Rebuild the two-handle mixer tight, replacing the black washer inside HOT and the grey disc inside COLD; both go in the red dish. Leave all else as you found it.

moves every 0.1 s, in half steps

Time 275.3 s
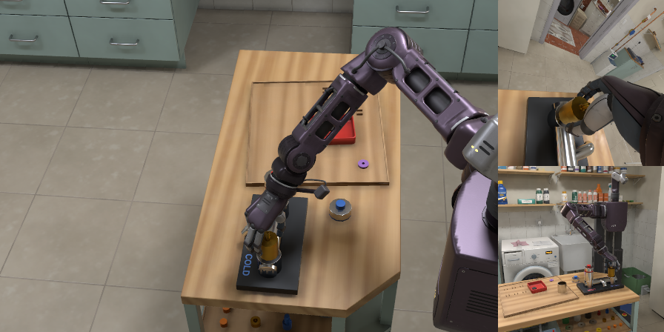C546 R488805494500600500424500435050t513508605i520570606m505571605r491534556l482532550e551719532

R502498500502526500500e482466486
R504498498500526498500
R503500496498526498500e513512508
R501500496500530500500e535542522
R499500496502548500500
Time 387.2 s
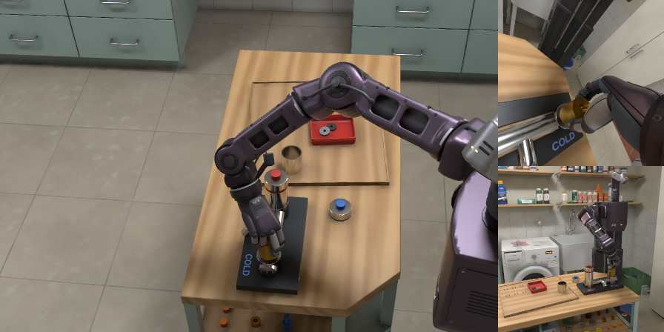C546 R488805494500600500543500410035t512515604i520562605m505563605r492534552l483533547e530725518

R500498498500622500500t502518496i499491498m500489497r500500498
R500498498500622500500r500500498l500500498
R500498500500616502500r500501498e594512559
R500500500502614502500l500501498e585514548
R498498500500592502500
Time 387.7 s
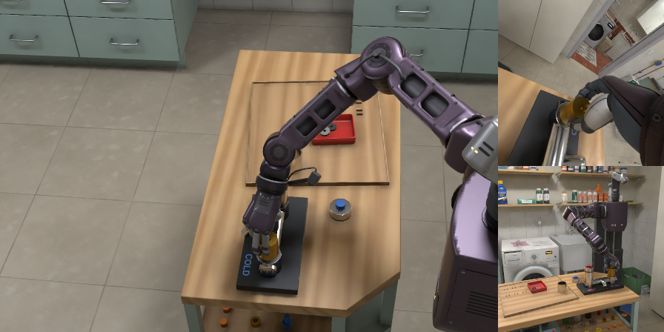C546 R488805494501600501447502416034t513516604i521562605m505564606r492534549l482533544e550724532

R500498498498560502500
R500498498498536502500t501516497i498490498r500501499l500501499
R500498500500528500500e482460486
R500498500502526500500e491472491
R502498500502526500500
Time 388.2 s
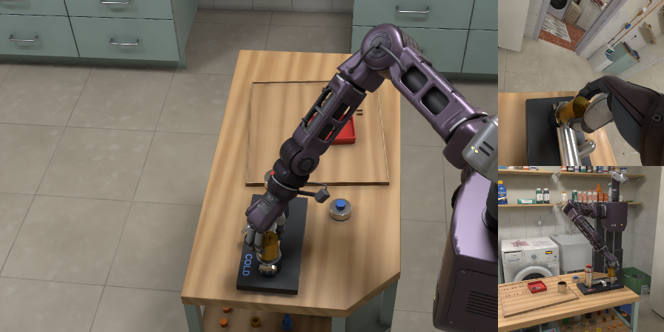C546 R488805494500600500420500441034t514516604i520562605m505564606r492535548l482534543e548715530

R502498498500524500500r500501499l500501500e513512508
R502498498500526500500
R500498498500526500500
R502500498500542500500t500514497i499492499m500490498
R502500500502572498500t501516496i499491498m500489497
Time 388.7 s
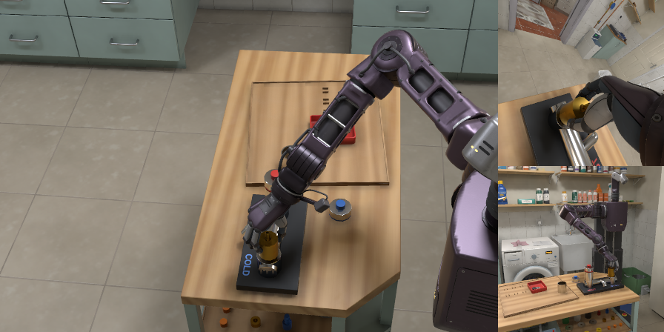C546 R488805493501600500408500462034t512515605i520562605m505563606r492536547l482535543e555724534

R500498502502602500500i499492498m500490497e512566502
R498498502502616502500t502517496i499491498m499488497
R498498500502622502500e446534475
R500498500500622502500m499489497e418508460
R500500498500620500500e383450436
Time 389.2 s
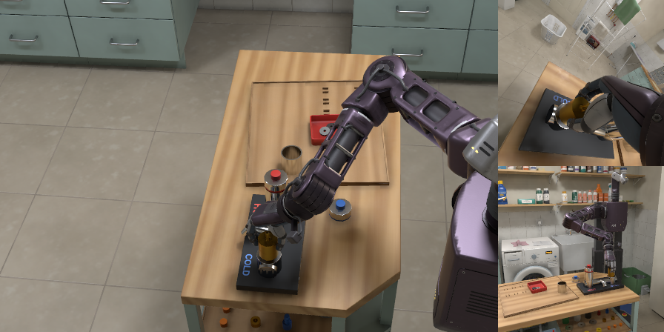C546 R488805494500600499415501552034t514515604i521562605m505563606r492536547l482535543e548735530

R500500500500622498500
R502498502502620498500
R502496504504620499500e402420396
R502496502504604499500e430448412
R502496500502564500500
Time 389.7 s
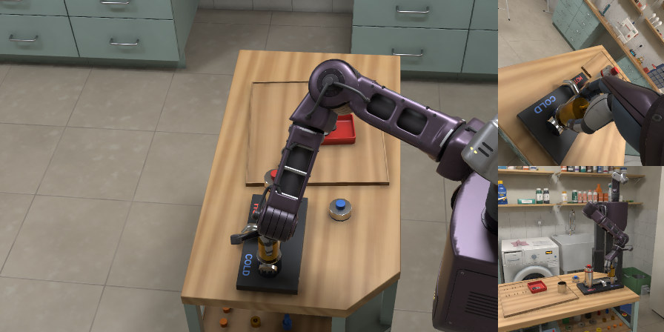C546 R488806494500600500497500600034t513514604i521561605m505562605r492536547l482535543e522717508

hold
hold
Rt501516497i499494499m500492498
Rt500507499i499498499m500497499
Rt500499500i500501500m500501500
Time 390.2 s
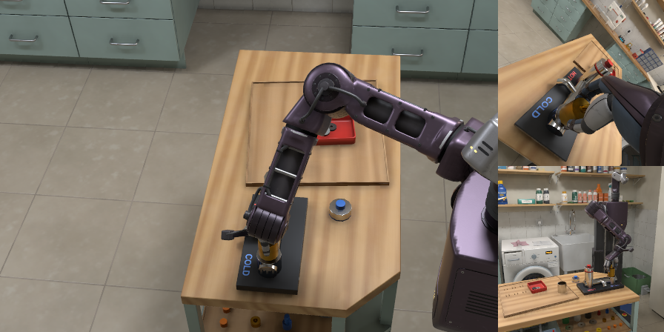C546 R488805494500600500507500600035t513514604i520561605m505563606r492536547l482535543e521717506

Rt500497500i500503500m500503500
Rt500496500i500505500m500505500
Rt500494500i500509500m500508500r500499503l500499503
Ri500507500m500506500
Rt500498500r500498506l500499503
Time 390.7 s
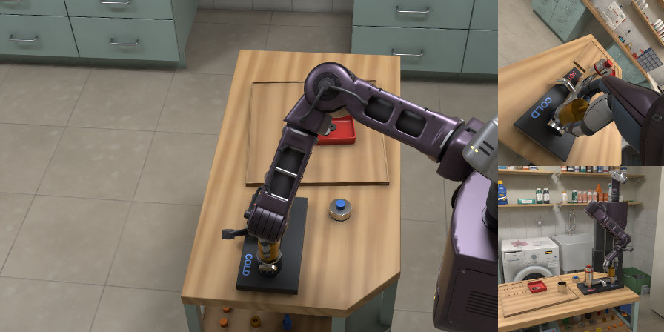C546 R488805495500600500507500600050t513507604i520570605m505571606r492535549l481534545e521717507

R502498498500498500500l501499504e497494494
R502498498500464500500t500501500r500500503l500499503e504476499
R500498498500420500500r500500502e516464512
R502498498500388500500r500500502l500500501e538478544
R503500496500380500500l501499502e564512579
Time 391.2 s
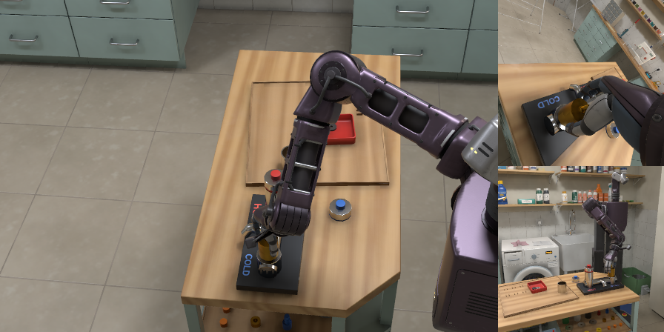C546 R487805495500600500463500593050t513508604i520570605m505571606r492534554l481533548e524712509

R503500496498382500500e594542603
R504500498498382500500r500500501e614552606
R502498500500380502500e618550590
R502498500500380502500e607538567
R500498500500382502500e580522542
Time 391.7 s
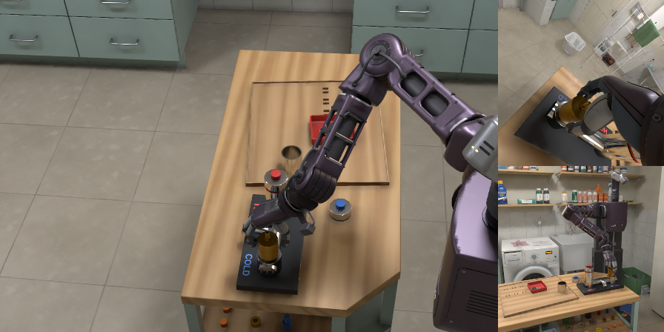C546 R488805494501600500400501507050t513508604i520570605m505571606r492534555l482532550e548722531

R500498498498384500500e532482514
R498498498498410502500
R496496499498446502500e478454485
R498496500498468500500e480472486
R500498500500476500500e491486493
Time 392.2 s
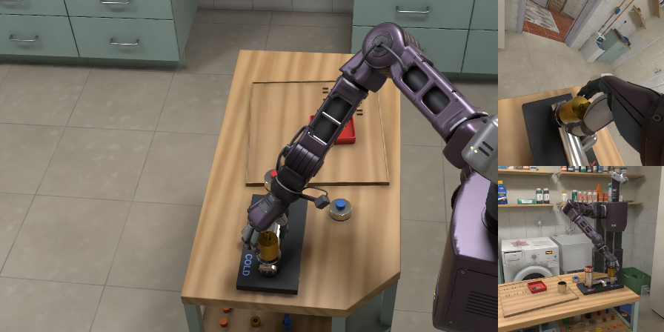C546 R488805494501600500413501451050t513508604i520570605m505571606r492534555l482532550e549715531

R500498500500478502500e496496497
R500500498502476502500
R498500496500476500500
R501500496500476500500
R504498498500476500500
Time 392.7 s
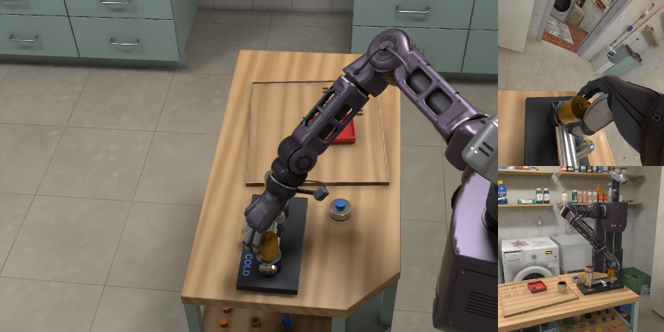C546 R488805494500600500424500435050t513508604i520570605m505571606r492534555l482532550e552721533

R502498498500472500500
R499500496500450500500
R500500498500422500500e493566495
R502500498500398500500
R502498498500386500500
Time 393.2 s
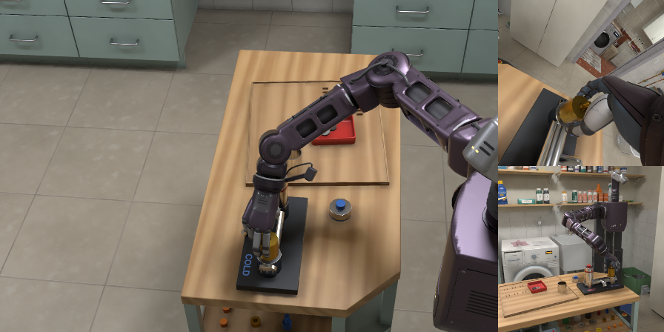C546 R488805495500600500474500404050t513508604i520570605m505571606r492534555l482532550e551734532

R501498496500382500500
R501500496500380500500e412504443
R501500496500384500500e405476433
R501498496502394500500e404440424
R502498498502406500500e406424413
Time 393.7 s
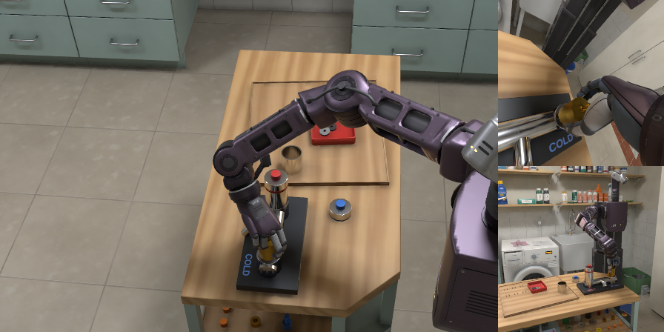C546 R488806494500600499564499423050t513508604i520570605m505571606r492534556l482532550e530733518

R500496502502438502500
R498496502502474502500
R502498502
hold
Re493492491
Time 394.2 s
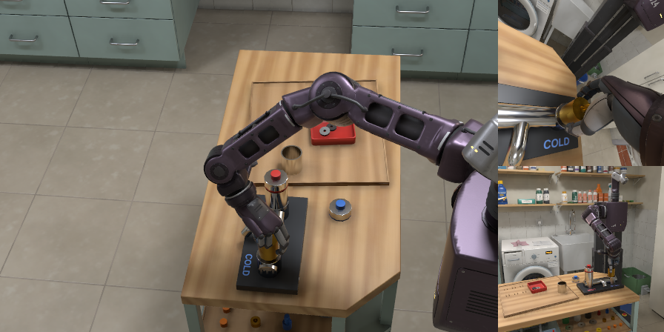C546 R488805495500600500577500436050t513508604i520570605m505571606r492534556l482532550e523726511

hold
hold
hold
Rt500505500i499494500m500495499
hold
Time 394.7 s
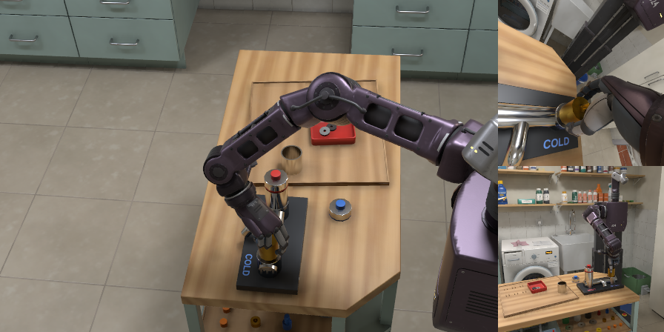C546 R488805494500600500577500436046t513509604i520568605m505569605r492534556l482532550e522725510

Rt500505500m500495500
Rt500504500i500495500m500495500
Rt500504500i500495500m500496500
Rt500504500i500501500m500495500
Rt500504500i500498500m500498500
Rt501519496i499491498m500491497r500500498l500501498
Rt502527492i499485497m500487495l500500498
Rr500500497l501500498
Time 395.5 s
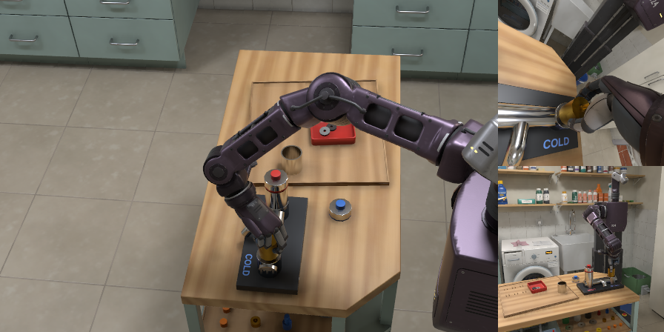C546 R488805494500600500577500436034t512516604i520563605m505563605r492534554l482533548e522725510

R501498496500520500500t503527492i498484497m500485496l501500498e514506518
R501500496500562500500r500500498
R504500498500598500500t503529491i498484496m500484495r500500498l500500498
R502500498500614500500t503532489i498483495r500500498l500500498
R502500498500618500500t504535487i498481495m499482494r500500498
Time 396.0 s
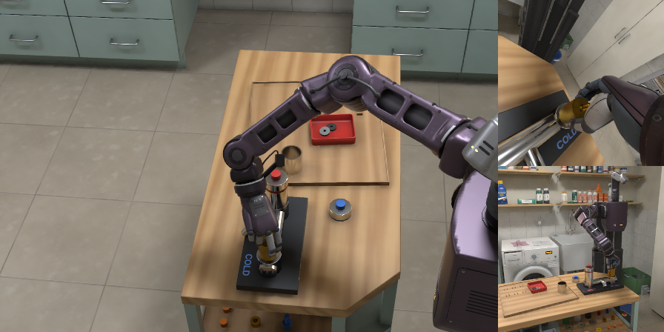C546 R488805494500600500523500403034t512516604i521562605m505563605r492534551l483533546e532725520

R500498498500620500500t505537485i497481495m499481493r500500498l500500498
R500498498500620500500r500500498e599516566
R500500500502618500500t506537485l500501498e596522556
R500498498500602502500i497480494r499501498
R500498498498568502500
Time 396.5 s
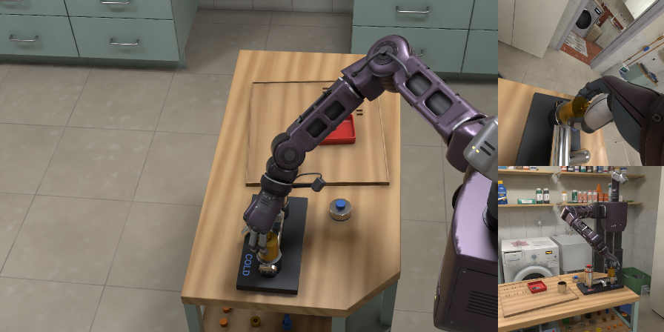C546 R488805494500600500436500424033t513517604i521562605m504563605r492534548l482534543e551725533

R500498498498538500500
R500498498500524500500
R500498498502522500500e480464486
R500498498502522500500e478466485
R500498498502522500500e487476490
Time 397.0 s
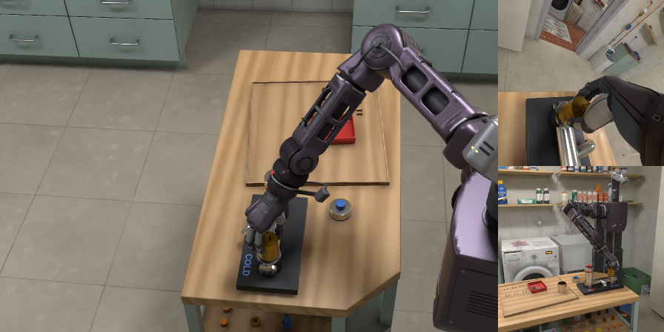C546 R488805494500600500421500439033t514516604i521562605m504562605r491535548l482534543e548716530

R501500496500522500500
R501498496500522500500
R501498496500524500500
R500498498500528500500
R501500496500552498500
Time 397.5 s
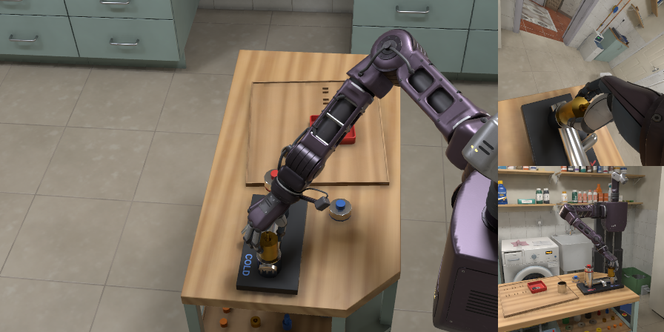C546 R488805494500600500409500458033t513516604i521562605m504562605r491535548l482534543e554722533

R500500498500580498500e534576512
R500498500500588502500
R500498500501574504500e498536496
R500498498500558502500
R500498498500552500500
